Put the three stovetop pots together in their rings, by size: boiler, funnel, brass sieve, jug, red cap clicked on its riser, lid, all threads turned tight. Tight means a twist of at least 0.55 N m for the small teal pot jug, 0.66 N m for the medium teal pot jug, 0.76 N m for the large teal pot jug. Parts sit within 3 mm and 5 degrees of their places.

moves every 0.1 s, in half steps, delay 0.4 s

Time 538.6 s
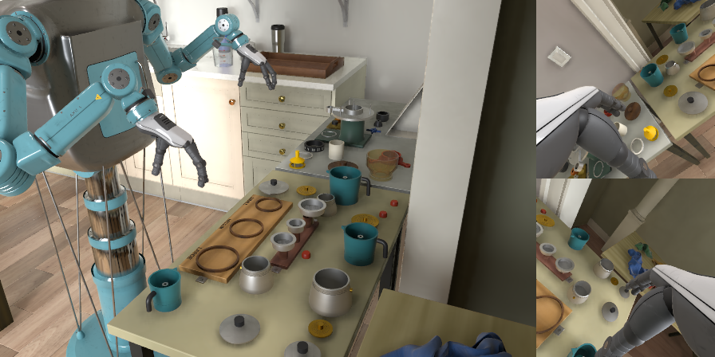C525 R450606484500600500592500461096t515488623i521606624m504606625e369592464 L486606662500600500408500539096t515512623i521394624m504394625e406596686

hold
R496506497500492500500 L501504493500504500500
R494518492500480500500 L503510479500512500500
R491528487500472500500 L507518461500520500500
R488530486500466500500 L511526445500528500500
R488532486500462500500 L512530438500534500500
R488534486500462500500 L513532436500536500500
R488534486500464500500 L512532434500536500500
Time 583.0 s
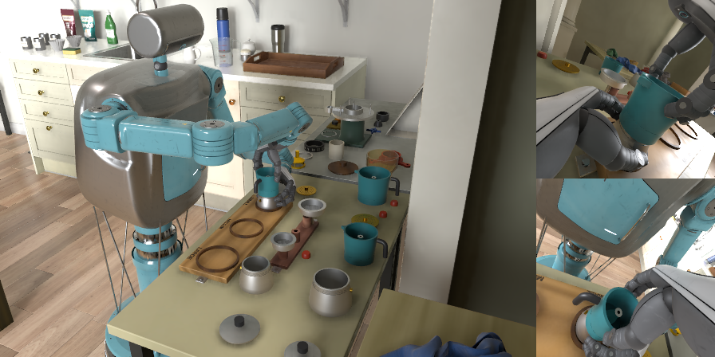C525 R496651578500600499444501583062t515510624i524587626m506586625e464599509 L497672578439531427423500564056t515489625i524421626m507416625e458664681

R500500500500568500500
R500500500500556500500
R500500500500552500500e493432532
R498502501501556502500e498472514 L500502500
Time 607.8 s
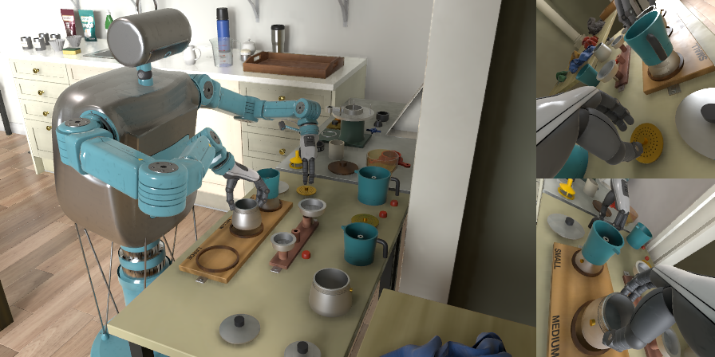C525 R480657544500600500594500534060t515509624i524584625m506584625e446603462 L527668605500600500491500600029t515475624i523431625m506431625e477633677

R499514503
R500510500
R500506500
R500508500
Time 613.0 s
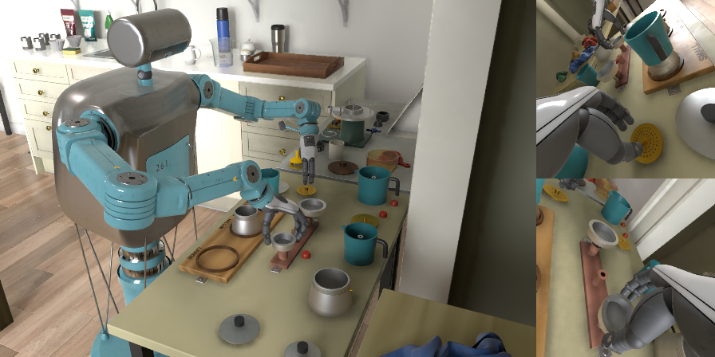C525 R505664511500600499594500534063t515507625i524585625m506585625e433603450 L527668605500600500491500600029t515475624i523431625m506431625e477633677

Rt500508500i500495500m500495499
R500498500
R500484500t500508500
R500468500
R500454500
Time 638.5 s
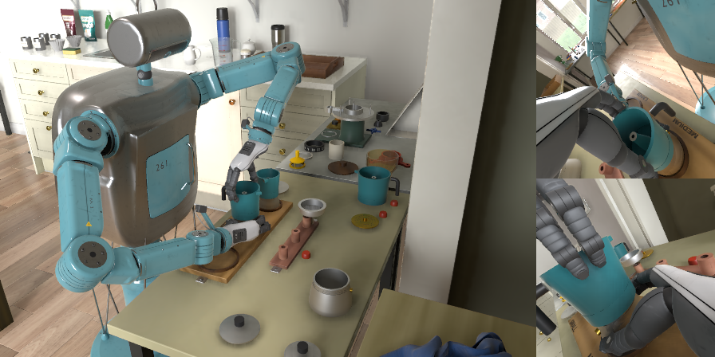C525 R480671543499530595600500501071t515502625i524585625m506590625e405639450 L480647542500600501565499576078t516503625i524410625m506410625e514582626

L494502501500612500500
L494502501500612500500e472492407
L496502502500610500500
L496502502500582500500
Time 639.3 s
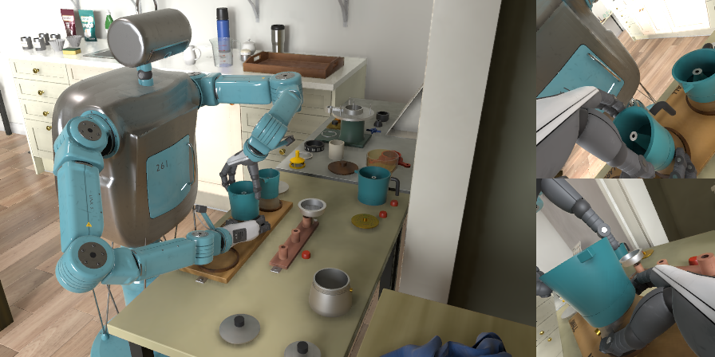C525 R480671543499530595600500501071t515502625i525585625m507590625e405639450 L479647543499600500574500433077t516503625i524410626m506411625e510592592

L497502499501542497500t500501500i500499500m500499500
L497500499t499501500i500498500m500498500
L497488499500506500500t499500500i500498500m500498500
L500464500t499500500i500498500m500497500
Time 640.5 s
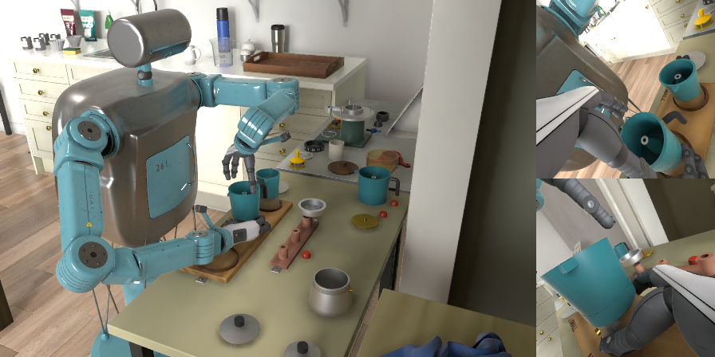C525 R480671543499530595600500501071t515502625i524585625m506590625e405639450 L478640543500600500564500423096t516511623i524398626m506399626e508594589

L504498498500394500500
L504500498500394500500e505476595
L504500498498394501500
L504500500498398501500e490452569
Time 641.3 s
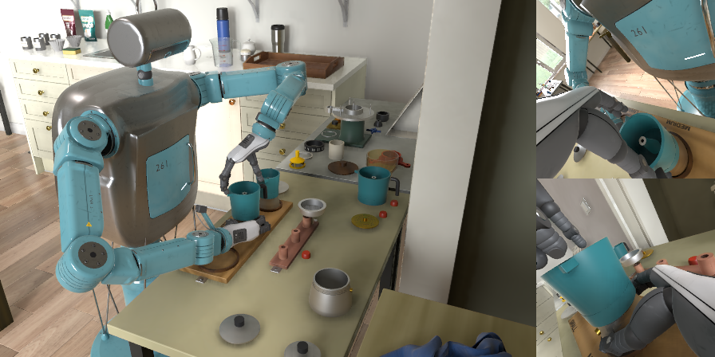C525 R480671543499530595600500501071t515502625i524585625m506590625e405639450 L479641542500600501578499563095t515509624i523399626m506398626e515589624

L501502502500418500500e511536490
L504500500500412500500e514542469
L504498500500402500500
L503498501500398500500
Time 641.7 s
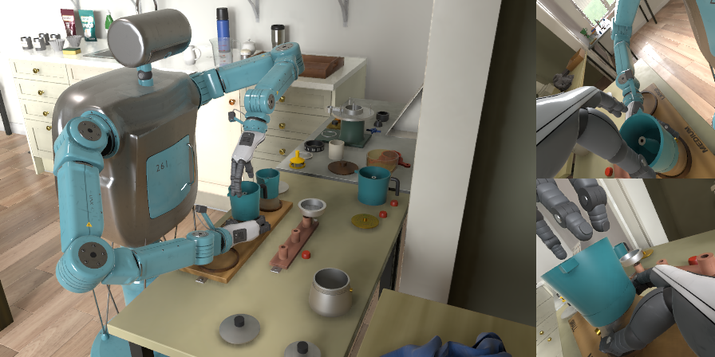C525 R480671543499530595600500501071t515502625i524585625m506590625e405639450 L480641542500600501524499597095t515509624i523399626m506398626e512578631

L501498502499412498500
L501502502499434498500t500498501m500502500
L501518502500462500500t500497501m500501500e493498452
L500532500t500489502i500502500m500505500
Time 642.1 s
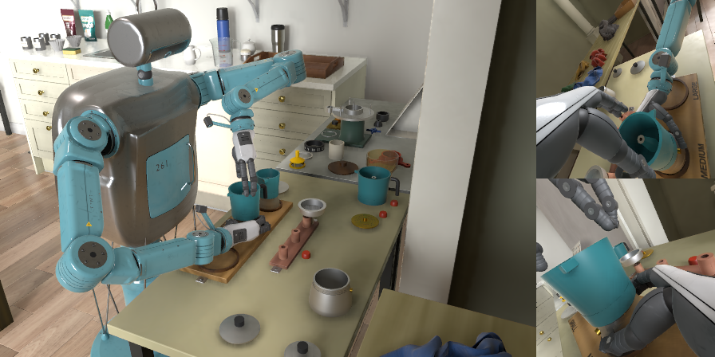C525 R480671543499530595600500501071t515502625i524585625m506590625e405639450 L480641543499600501461499592095t515509624i523399626m506398626e514583625

L500532500t500497500i500501500
L500522500t500500499m500504500
L500512500t500504499i501494498m500505500
hold
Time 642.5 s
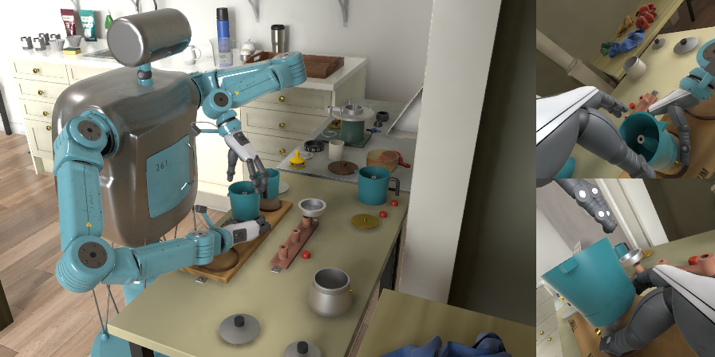C525 R480671543499530595600500501071t515502625i524585625m506590625e405639450 L480642543499600500422500563092t515507625i523399626m506399625e513581610

Lt500502500m500505500
Lm500505500
Li500496499m500505500
Lt500491502i500499500m500503500
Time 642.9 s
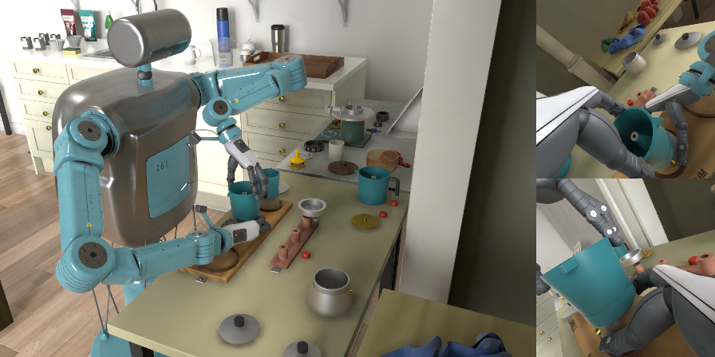C525 R480671543499530595600500501071t515502625i524585625m506590625e405639450 L481646543500600499422500562088t515506624i523402627m506404625e513584609

L498500501502504499500t501474503i499509502m500511499
L500500500500524500500t501458500i499518503m500519497
L501500497500546500500t501457498i499519503m500523496
L501502497500572500500t501458497i499518502m500525495e504502575
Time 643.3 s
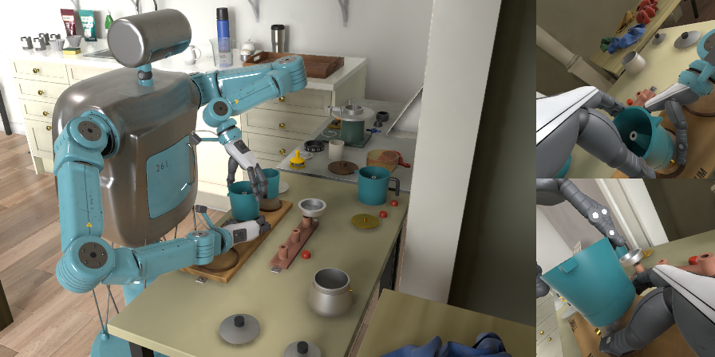C525 R480671543499530595600500501071t515502625i524585625m506590625e405639450 L481647543499600500422500562089t515508624i524400626m506408626e513584609

L498502496500592500500t501460497
L498502496499596503500t500461497
L496502497501592502500e494484554
L496502497500586500500
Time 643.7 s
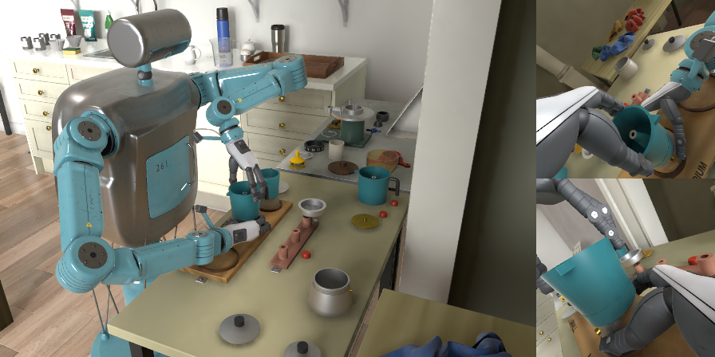C525 R481671543499530595600500501071t516502625i524585625m506590625e405639450 L480647543500600500433499574079t516500626i523403627m506408625e514585614

L496502497500580500500
L498502496499578503500
L496502495501580502500e512556483
L494502496500584500500
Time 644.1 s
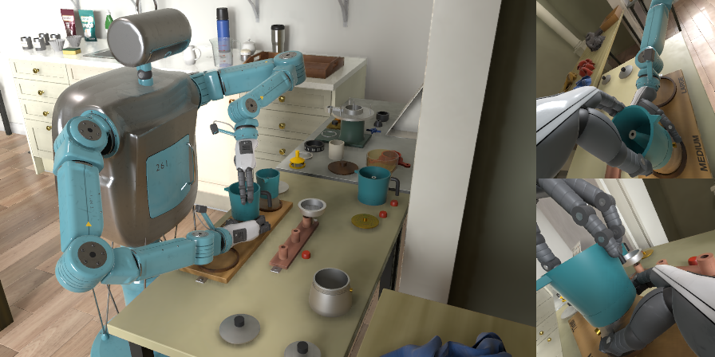C525 R480671543499530595600500501071t516502625i524585625m507590625e405639450 L480647543500600501494499600078t515499626i523405627m506408625e514584630

L495502498500590500500
L493502499500598500500i499514502m500524496
L491502500500602500500
L492502502501604502500
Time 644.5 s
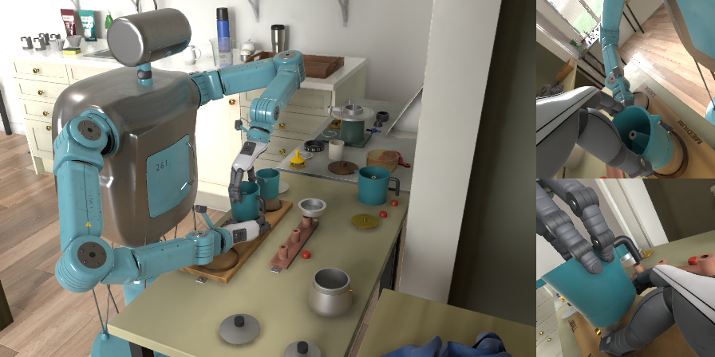C525 R480671543499530595600500501071t515502625i525585625m507590625e405639450 L480647542500600500549500587078t515500625i523405627m506409625e514587630

L492502502501606502500e489512406
L492502502500606500500t496459497m501522496e482498405
L491502504502596499500e480488419
Rt499542494m500483498 L494502505502580499500t488459497i502515502e480490434
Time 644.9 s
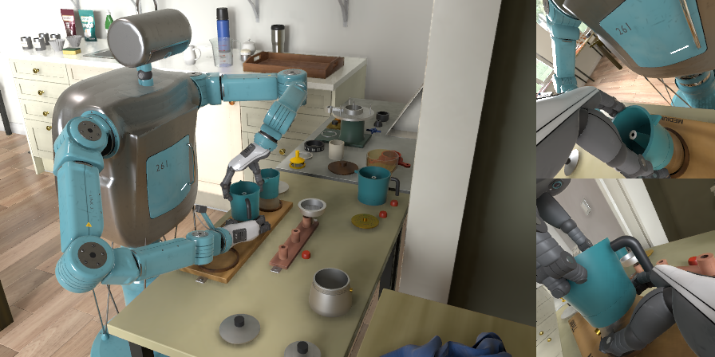C525 R480671543499530595600500501071t515502625i525585625m507590625e405639450 L480647542500600500593500537078t516500625i523405627m505409625e516597618

L495502504502554499500t486459496
Rt496541494i497480498 L495502504504528498500t484458496
R501504493499494503500 Lt483458496i503515502m503521496
L495502504502510499500
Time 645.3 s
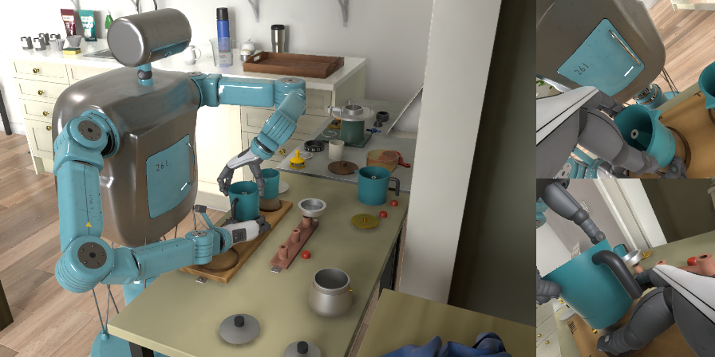C525 R481671543501530595600499499069t519502625i525584625m506588625e405639450 L479647542499600499595500468078t524501625i521404627m504411625e513598600

Rt494539494i498479498 Lt482458496
Rt497537495i498480498 Lt481458496i503514502
Rt497518500i499490500m500492500 L495502503502506499500
Rt500499500i499500500m500500501 L495502503502500499500t481458495i503514502
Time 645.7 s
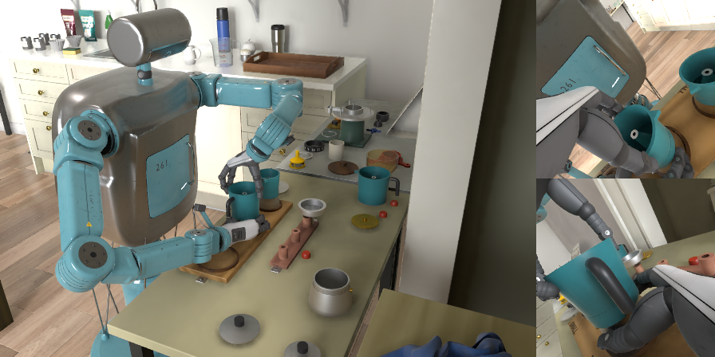C525 R480671544501530595600499499068t520504625i524584625m507589625e405639451 L479647543499600500587501450078t523501625i521405627m504411625e511597595

Ri500501500m500501500 L495502503501494497500
Rt499500500i500502500m500501500 L494502501501490497500
Rt499500500i500502500m500501499 L496502500502492499500t500460498i499513502m500524496
Rt499499500i500503500m499502500 Lt505461498
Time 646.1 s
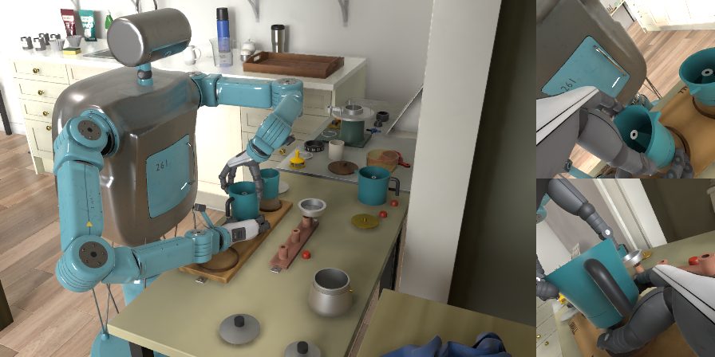C525 R481671544501530595600499499069t520503625i524585625m507589625e405639451 L479647543499600500587501451078t519501625i523405627m505411625e511597596

Rt497492500i499511500m499509500 L496502497500490500500t509462499i497514502m498525496
Rt495490499i499513500m499510501 L496504497499470498500t510461499
Rt495493499i499509500m499506500 L499504498501446497500t510461499i496515502e512496545
Rt497500500m500501500 L499504498502428499500t509460499i496515502
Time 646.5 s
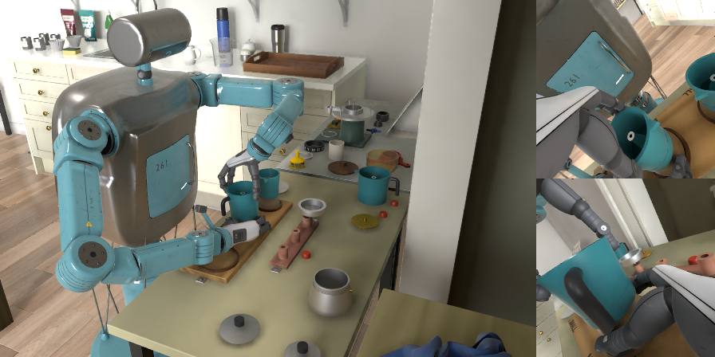C525 R480671543499530595600500501075t521500625i525588625m508592625e405639450 L479647543499600500591501458077t502499624i527405627m509408626e512597598

L499504498500416500500t509460498
Rt500503500 L500504500500412500500e511490579
L500504500503422501500
L500504500503438501500t507461498i497514502m499522496
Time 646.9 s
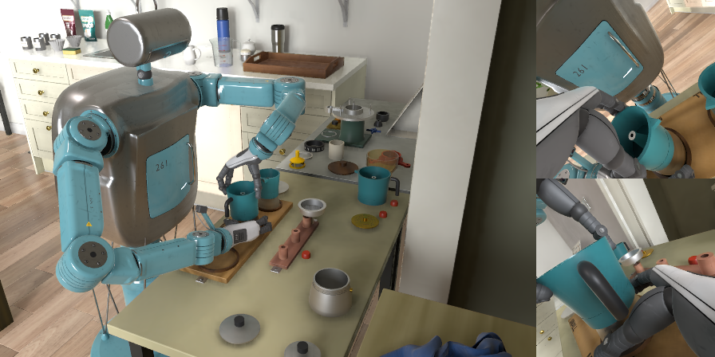C525 R480671543498530595600500502095t516491624i524600625m506601626e405639450 L479647543500600500598500479078t507500624i527404627m508408626e513597603

L497504499500460500500t503481501i499506501m499511499
L498504501500482500500t499500500i501500500m501500500
Lt499501500i501500500m501499500
Lt499501500i500499500m501498500
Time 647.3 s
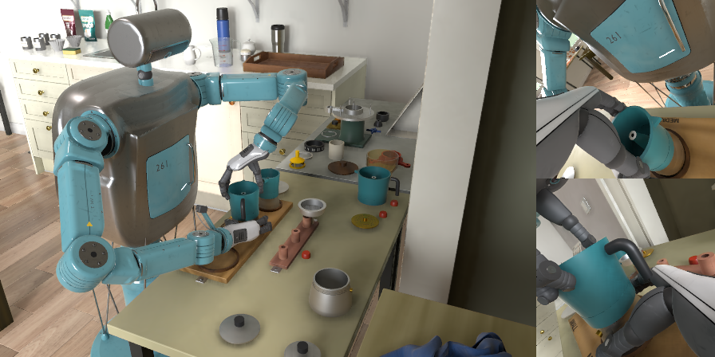C525 R480671543498530595600500502091t516494624i523600626m507600625e405639450 L479647542500600500593500537078t511501625i525404627m507409626e516595618

Lt499500501i499499500m500498500
Lt499499501m500497500
L497500499m500498500
hold
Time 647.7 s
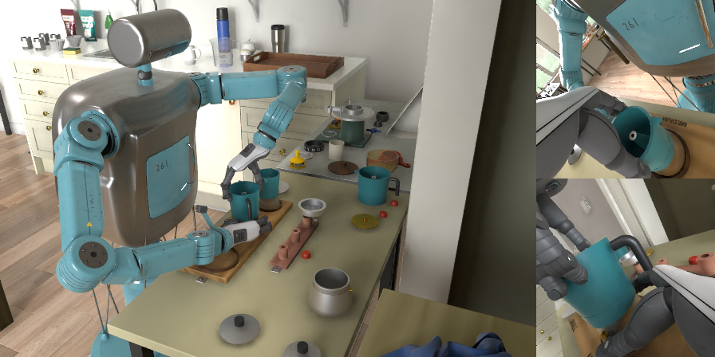C525 R480671543498530595600500502091t516494624i523600626m507600625e405639450 L479647542499600499585501553083t511504624i526403627m508408626e516594622

Lt500494501
Lt500494502
Lt499493502
hold
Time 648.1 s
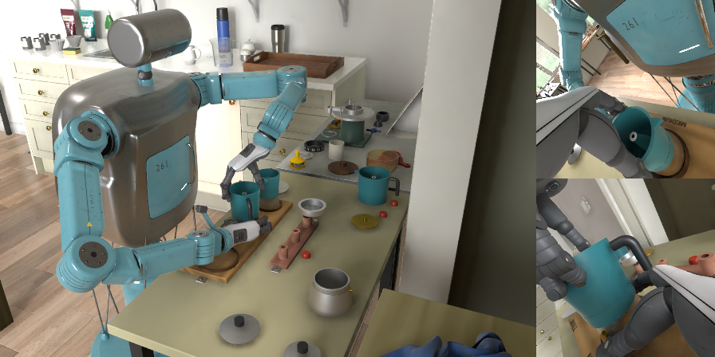C525 R480671543498530595600500502091t516494624i523600626m507600625e405639450 L479647542500600500585501553089t511508624i525402627m508406626e516594622

Lt500492502i501500500
R500496491 L497492499t500492502
R500492476 L497478499t504496501i499496499m499500499
R500486458 L504458500500498500500t505501500i498495498m499505499e497474504
R500480445 L515444504502492499500t504496501i498500500m499505499
R501468440 L537450507502484499500t502476502i499511502m499512499
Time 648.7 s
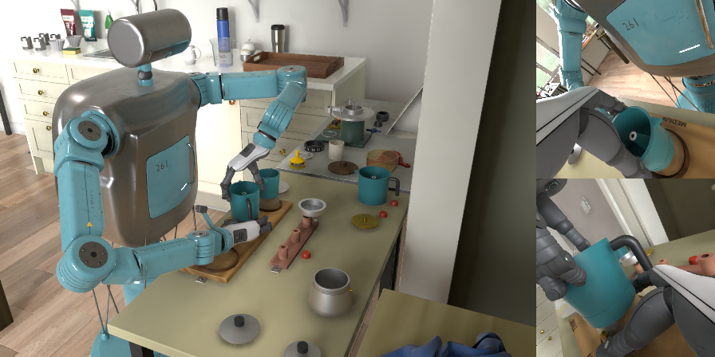C525 R480671543498530595600500502091t516494624i523600626m507600625e405639450 L479647542500600500585500553088t510507624i525402627m508406626e516594622

R501454442 L562472510501478502500t502458499i499519503m499518498
R503434450t500497500i500502500m500502500e484448470 L583492512500472500500t500506498i500496498m500502500
R502416457e489436468 L595504515500468500500t500514497i500495497m500501501
R508422461498498501500 L603510516500468500500t499516498i501497497m500502501
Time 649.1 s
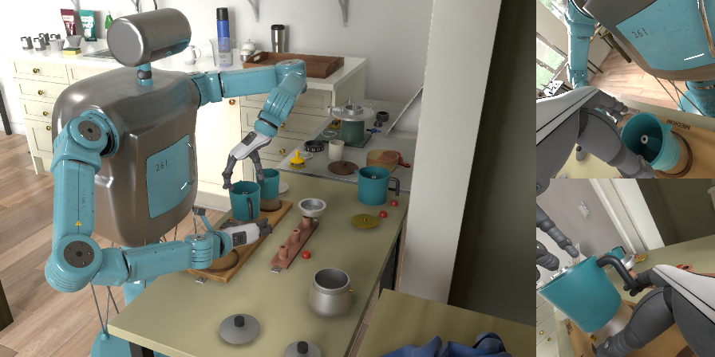C525 R481668533498531595600500502091t516494624i523600626m507600625e400637448 L481638543500600500582500557082t515503625i524401626m507410625e515590623

R520446462494496501500 L605514517500470500500t500499499i500507499m500511501e497506526
R529470464488494499500 L604514515502472499500t500491499i500511499m500512500e497502517
R531486468479490499500 L604514515501472497500t500490500i500512500m500505500e499504507
R534494469472486498500 L603514516499472498500t500490500i500512500m500504500
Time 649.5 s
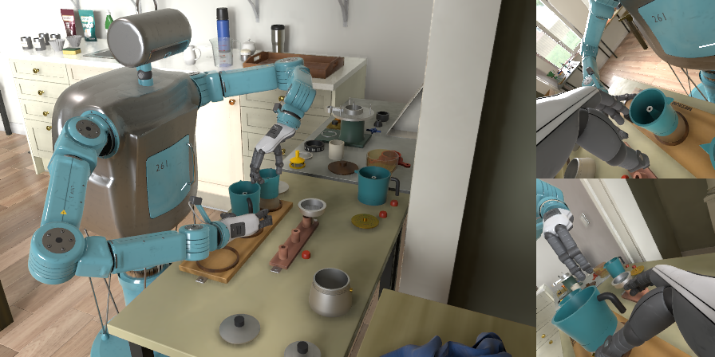C525 R481653522498531595600500502096t515491624i524602625m507602625e396627442 L499636546499600500569501573069t515495625i523405626m506417625e515589631

R537498467470486497500 L603514518500472500500t500489500i500512500
R540498463467486496500 L605514517502472499500t500490500i500511500
R544498457467484496500 L604514515501472497500t501486497i499507499m500509497
R549498455466484494500 L602520514499470498500t500500499i500501500m500501500e505508478
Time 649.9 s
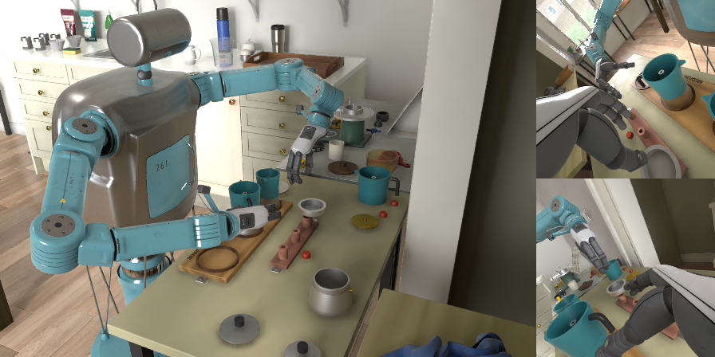C525 R487647515493542591600500508096t515491624i524602625m507602625e400618440 L522639549499600500552500586048t515486625i524418625m506429625e514591634

R551498454468484493500 L599530513499468498500t500497500i500502500m500501500e505510473
R552500451467484491500e552476516 L590546513501466497500t501487497i500508499m500504499
R551500449467486491500e552472517 L576564511502464499500t500501501i500501501m500498501
R551500449467486491500 L554580508500464500500i500500501m500497501
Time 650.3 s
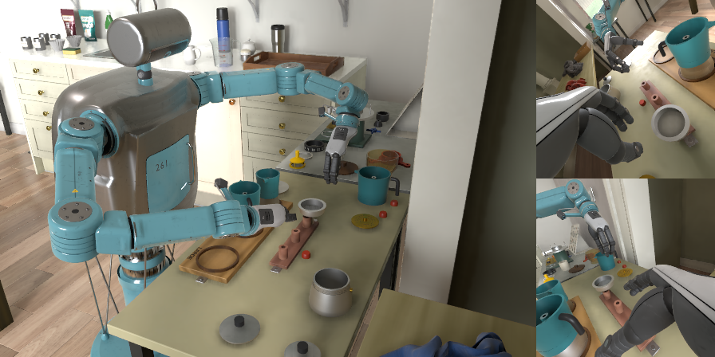C525 R495648506485562577598501519096t515491624i523602625m507602625e410613441 L544642553499600500533500594026t516473624i523430625m506434624e515594632

R552500451468484488500 L536590505499468498500
R550500452467484487500 L519578502499474498500m500498500
R549502453469484486500 L507556501499482498500t500501500
R545502455469484486500 L500532500
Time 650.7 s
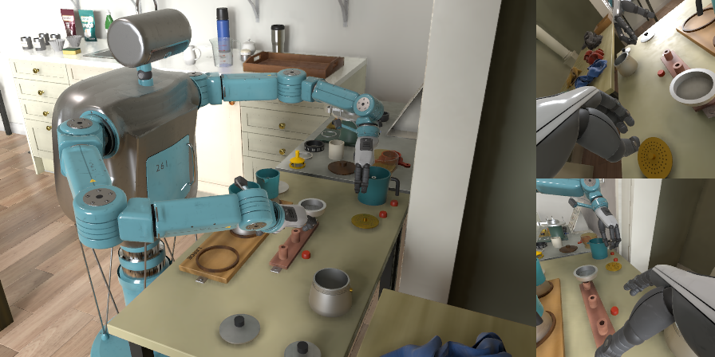C525 R506648495481579558595501530096t515491624i523602625m507602625e421608444 L562653555499600501508500600020t516469623i523433625m506435625e515598627

R543504460469486486500 L500512500502498499500
R538504464471486485500
R533506467471484485500e525484521 L499498498500500500500
R531512468474486486500
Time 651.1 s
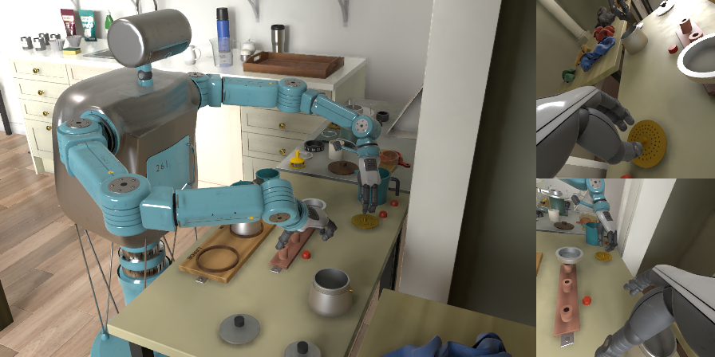C525 R517649484484592536591500541096t515491624i523602625m507602625e431605450 L566668556499600500491500600029t515475624i523431626m506431625e515606627

R530516470478488486500
R526522475481490489500
R518526483484492490500
R509522491489496492500
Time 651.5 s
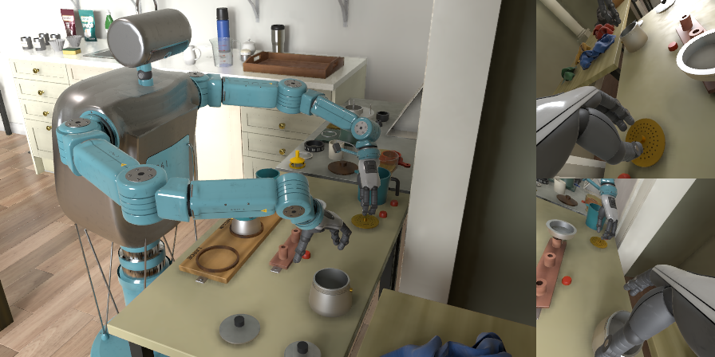C525 R525650475491599514586500552096t515491624i523602625m507602625e439602455 L566668556499600500491500600029t515475624i523431626m506431625e515606627

R503512496
hold
R500500500500500500500
hold
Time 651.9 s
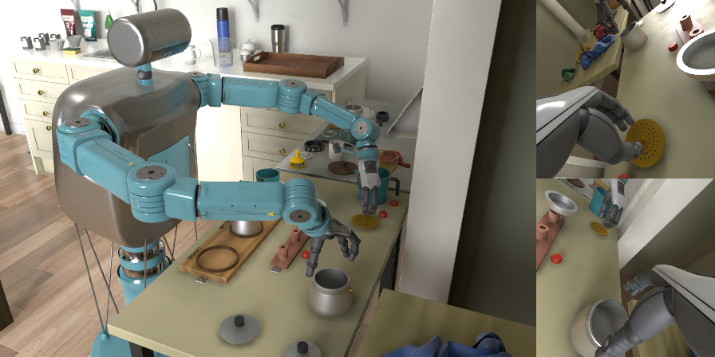C525 R530655470498600501582501557096t515491624i523602625m507602625e442603458 L566669556499600500491500600029t515475624i523431626m506431625e515606627

R502504499
R503510496t500501500i500501499
R501524497t500505500i500497500m500496500
R500538500i500497500
R500536500i500500499m500496500
R503522501t499502500i501503498m500498500
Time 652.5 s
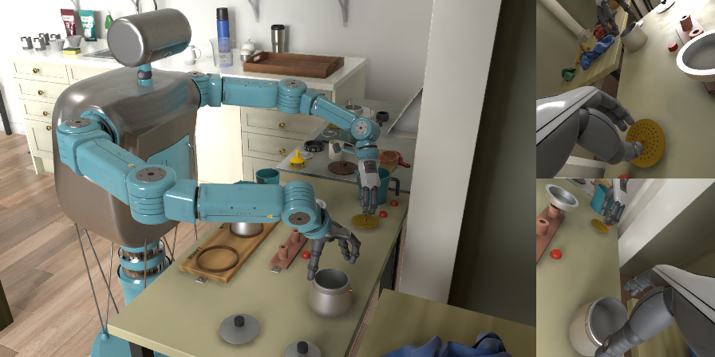C525 R531656469500600500582500557096t516491624i523602625m507602625e442604458 L565668556499600500491500600029t515475624i523431626m506431625e515606627

R500510500t499506500i501504498m500495500
R500504500t500506500i501506498m500495500
Rt500506500i500508498m500495500
Rt500501500i500508498m500495500
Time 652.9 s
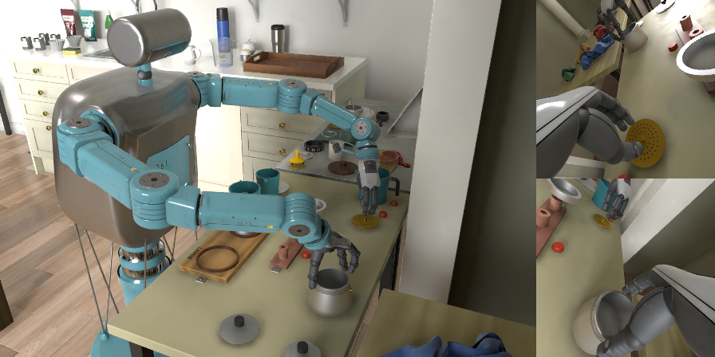C525 R531663469500600500582500557086t516496624i523595627m507598625e443608459 L566669556499600500491500600029t515475624i523431626m506431625e515606627

R500500500t500502500m500499500
Rt500510501i500499501m500496500
Rt501519500i500493502m500493500
Rt501523499i500491502m500490499
